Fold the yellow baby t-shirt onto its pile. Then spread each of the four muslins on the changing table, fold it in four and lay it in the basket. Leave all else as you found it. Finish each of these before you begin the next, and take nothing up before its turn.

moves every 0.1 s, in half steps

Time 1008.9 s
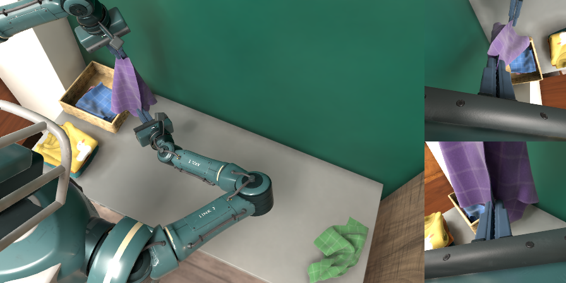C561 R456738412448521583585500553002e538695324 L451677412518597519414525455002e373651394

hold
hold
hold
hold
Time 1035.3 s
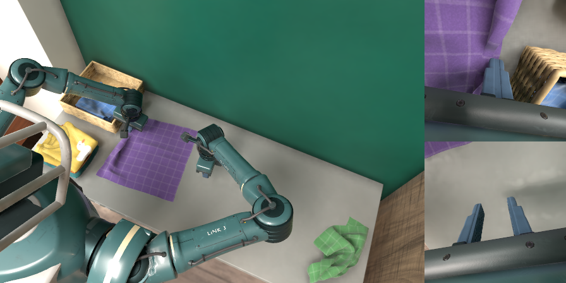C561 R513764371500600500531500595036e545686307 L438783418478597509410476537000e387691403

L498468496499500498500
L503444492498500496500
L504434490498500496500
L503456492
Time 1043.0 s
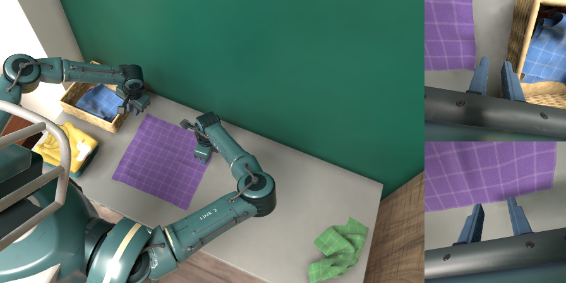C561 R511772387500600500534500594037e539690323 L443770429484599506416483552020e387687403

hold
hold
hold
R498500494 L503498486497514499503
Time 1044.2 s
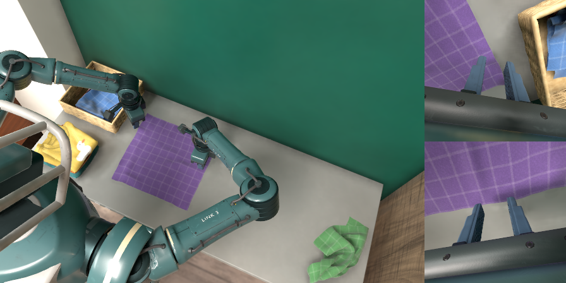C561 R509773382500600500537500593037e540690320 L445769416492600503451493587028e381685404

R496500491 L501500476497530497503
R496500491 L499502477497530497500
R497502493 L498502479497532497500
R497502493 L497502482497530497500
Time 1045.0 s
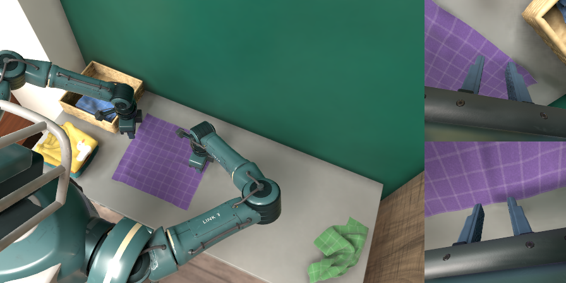C561 R507774379500600500537500593037e541690318 L444770407497600502495498600034e377686404

R497502493 L497510484497530497500e494498500
R498502494 L497510484497530499500
R498502494 L496512484499528498500
R498504494 L496514484499528498500
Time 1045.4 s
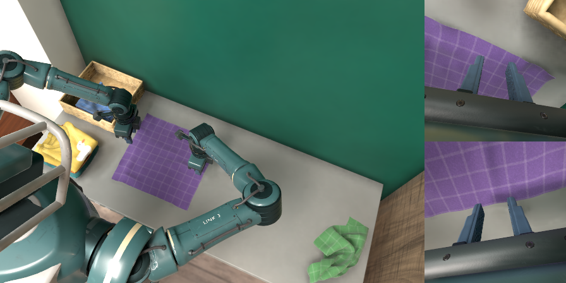C561 R507774378500600500537500593037e541691318 L444773404499600501518500598034e376687405

R498502494 L496514486499528498500
R498502494 L497514488499528498500
R498502496 L496514491500526500500
L498508494500516500500
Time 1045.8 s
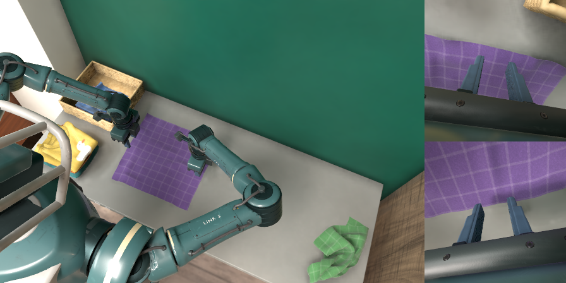C561 R506775377500600500537500593037e542691317 L443776401500600500537500593034e376689405

hold
L500500500
hold
R498502501 L500502500
R500512500 L500512500
R500520500 L498524501
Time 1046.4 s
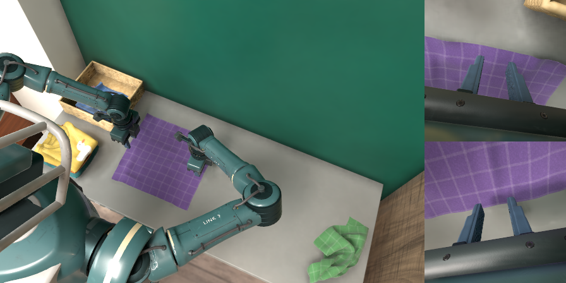C561 R506776377500600500537500593037e542691317 L443777401500600500538500593034e376690405

R501526502 L498528501
R501526502 L498528501
R501526502 L500528500
R501524502 L500526500
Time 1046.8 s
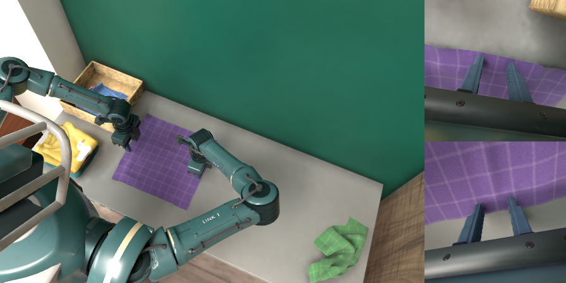C561 R506782377500600500537500593037e541694319 L443783401500600500537500593034e376693405

L500516500
Le506496500
R500506500
hold
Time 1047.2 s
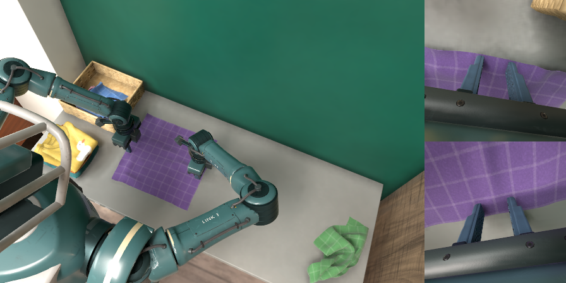C561 R507783377500600500537500593036e541695319 L443784401500600500538500593034e377693405

R499506498500500500490 L498506501500500500493
R499506498500500500490
hold
hold
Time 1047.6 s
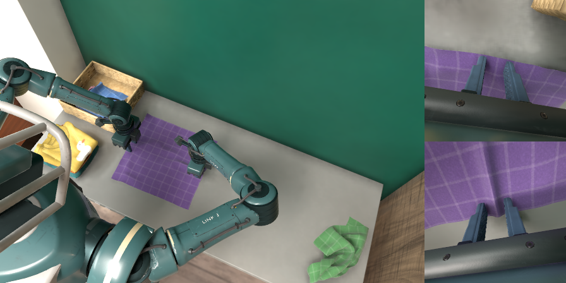C561 R506783377500600501537499593027e541695319 L443784401500600500538500593028e377693405

R503506501498500501495 L500506500500500500493
hold
R500506500
R499506498
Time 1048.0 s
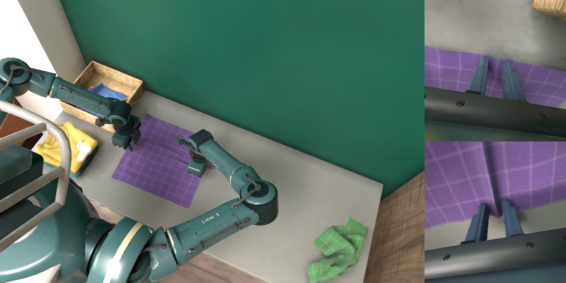C561 R507783377500600500537500593022e541695319 L443784401500600500538500593021e377694405

hold
R499506498500500500494 L501506502500500500494
hold
hold
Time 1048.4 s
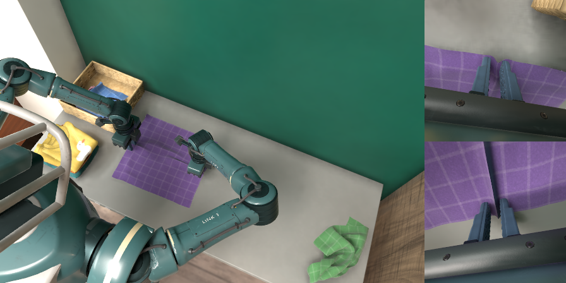C561 R506783377500600501537499593016e541695319 L443784401500600500538500593015e377694405

hold
R500506500498500501495 L500504500500500500495
hold
hold
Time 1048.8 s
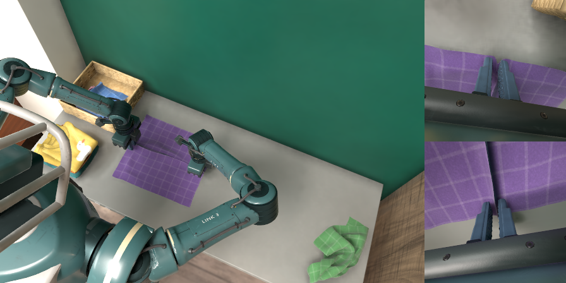C561 R506783377500600500537500593011e541695319 L443784401500600500538500593011e377694405

hold
R499506498500500500497 L500506500500500500497
hold
hold
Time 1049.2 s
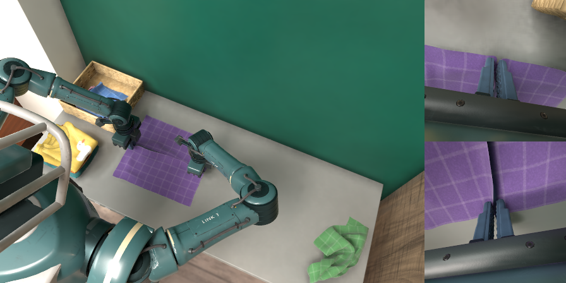C561 R506783377500600500537499593007e541695319 L443784401500600500538500593006e377694405

R500506500498500501497 L500506500500500500497
hold
R501506497500500500505 L500506500500500500505
R501506497500500500495
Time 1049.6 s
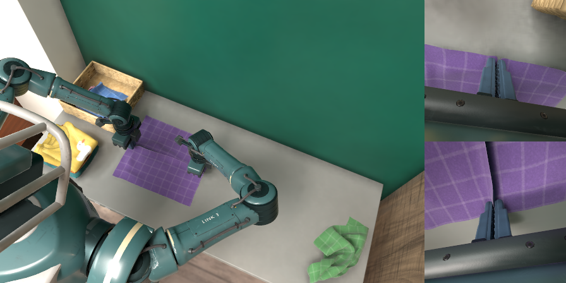C561 R506783377500600501537499593003e541695319 L443784401500600500538500593003e377694405

L500506500500500500495
hold
hold
hold
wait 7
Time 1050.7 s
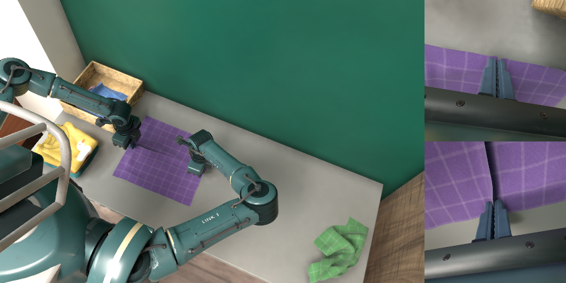C561 R506783377500600500537500593002e541695319 L443784401500600500538500593001e377694405

R499486498e502484499 L498484501
R499466498 L499464503
R500450500 L502450504
R499450498 L501450502
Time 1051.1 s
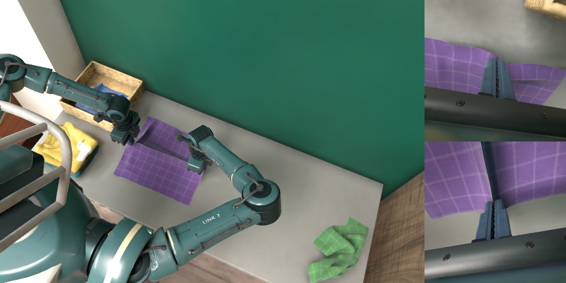C561 R506775377500600500537500593002e541691318 L443776402501600500538500593001e376690405

R500452500 L500452506
R498452501 L501452508
R499450503 L501450508e495468498
R500448506502500499500 L501446508502500499500
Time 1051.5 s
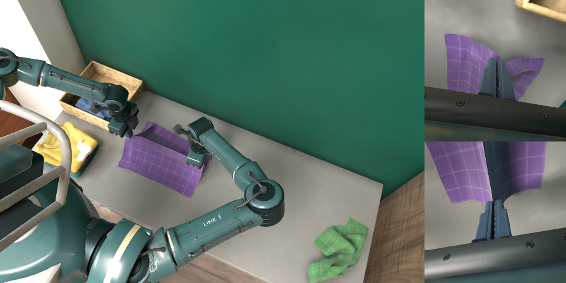C561 R506764377500600500537500593002e542686316 L443765403501600500538499593001e374684405

R501446513504500498500 L501446513504500500500
R502446514506502498500 L500446515504500500500
R504448520507500497500 L501446519506500498500
R505452522507500497500 L504452520507500497500
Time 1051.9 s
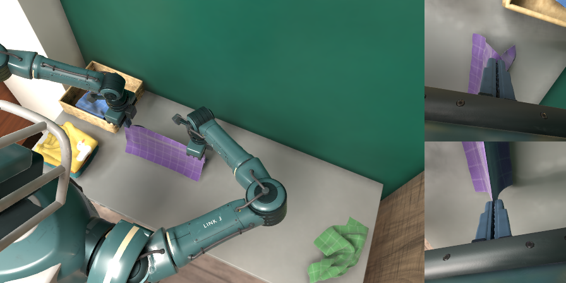C561 R507752381502600505537495593002e542682315 L444754407502600505538495593001e371678404

R506460526509500496500 L506460524509500496500
R508470529509500496500 L505470528509500496500
R508478535509500496500 L508478534509500496500e498484496
R512484543511500495500 L512484543511500495500
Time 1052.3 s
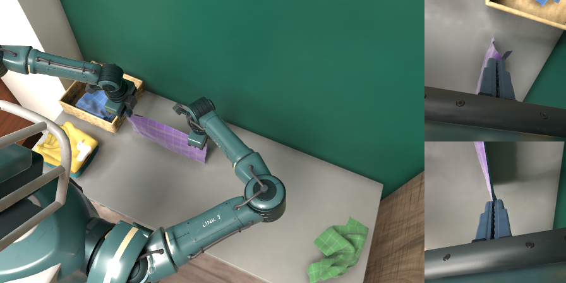C561 R508746388505599512537487592002e541679316 L445747414505599512537487592001e370674403

R518488553515500494500 L518488553513500495500
R523492564515500494500 L522490562515500494500
R524494572517500493500e484496529 L525494570517500493500
R523496571517500493500 L526496572515500494500
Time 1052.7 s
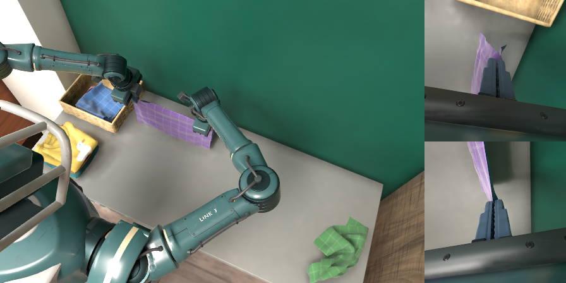C561 R513744402509597523537476590002e538679321 L450746428509597522537476590001e373675403

R517496545 L515498546509500496500
R507500517504500498500 L506500515
hold
hold
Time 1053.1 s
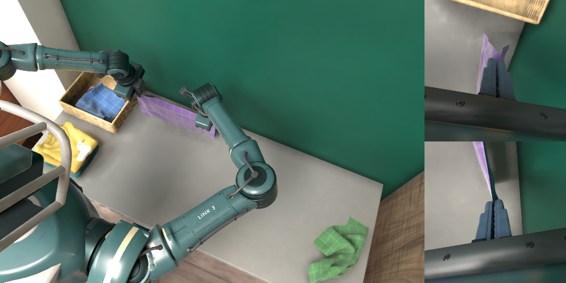C561 R514744406510596526536472589002e537679323 L451745431510596525536473589001e374676403

hold
hold
hold
hold
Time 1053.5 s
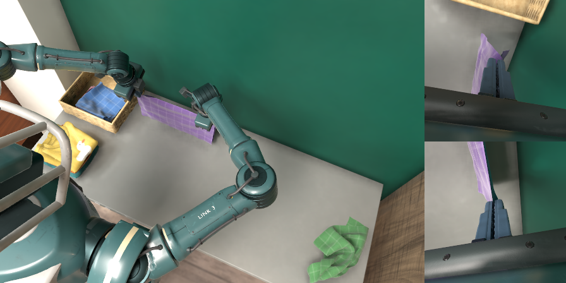C561 R514744406510596526536472589002e537679323 L451745431510596525536473589001e374676403

hold
hold
hold
hold
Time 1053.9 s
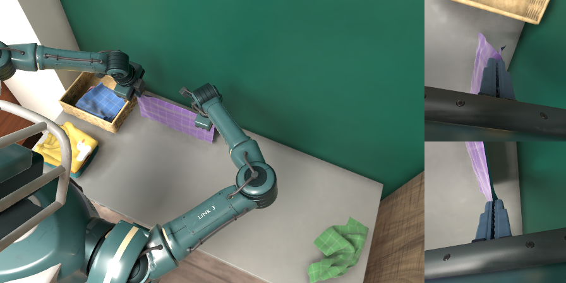C561 R514744406510596526536472589002e537679323 L451745431510596525536473589001e374676403

hold
hold
hold
hold
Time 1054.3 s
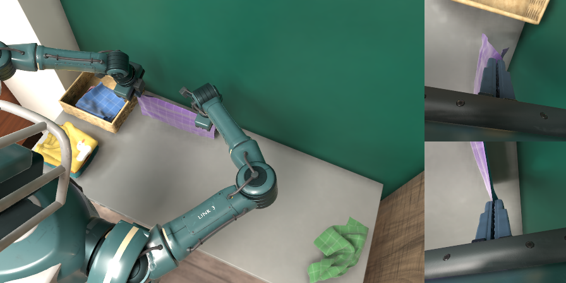C561 R514744406510596526536472589002e537679323 L451745431510596525536473589001e374676403

hold
hold
hold
hold
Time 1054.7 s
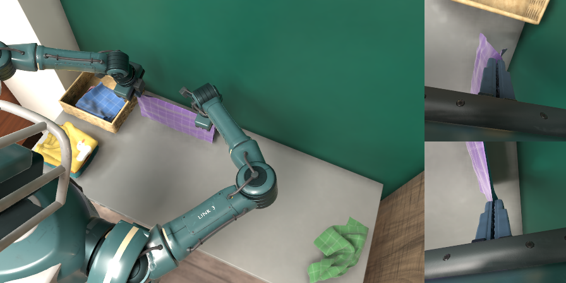C561 R514744406510596526536472589002e537679323 L451745431510596525536473589001e374676403

hold
hold
hold
hold
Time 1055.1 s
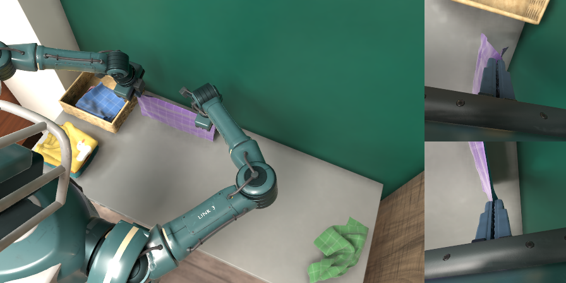C561 R514744406510596526536472589002e537679323 L451745431510596525536473589001e374676403

hold
hold
hold
hold
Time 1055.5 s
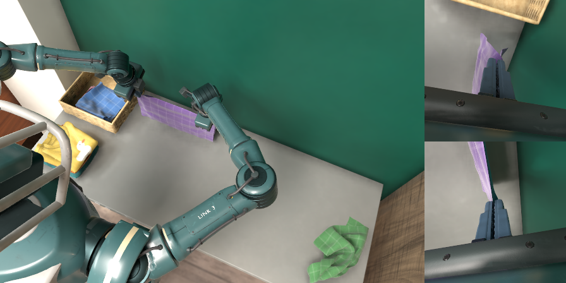C561 R514744406510596526536472589002e537679323 L451745431510596525536473589001e374676403

hold
hold
hold
R495516487502500499500 L495516489504500498500e496496500
R489530474506500498500 L490530476506500498500
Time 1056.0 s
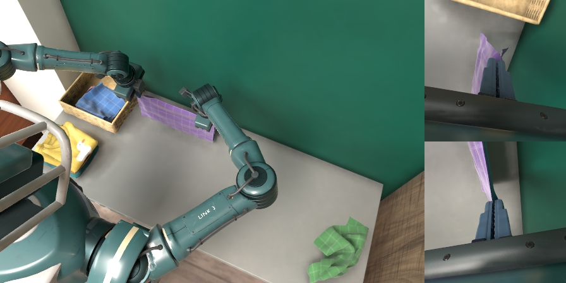C561 R514745405511596526536472589002e537679323 L451747431511596526536472589001e374675403

R488534466 L487532469506500498500
R485528465502500499500 L485528465
R484522461 L484522461
R481516456 L482518458
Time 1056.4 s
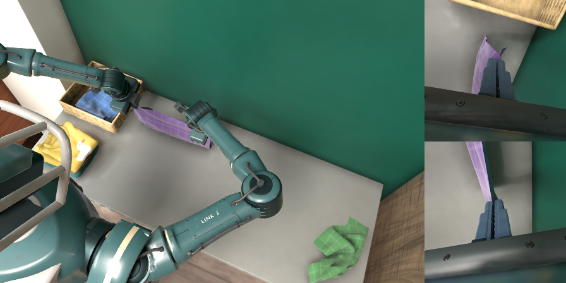C561 R511752397512595528536469588002e540681318 L448753423512595528536469588001e371676404

R482514451 L481514454
R481514449 L479514450e488490498
R479516450500500500500 L479516450
R479518450502500499500 L479518450502500499500
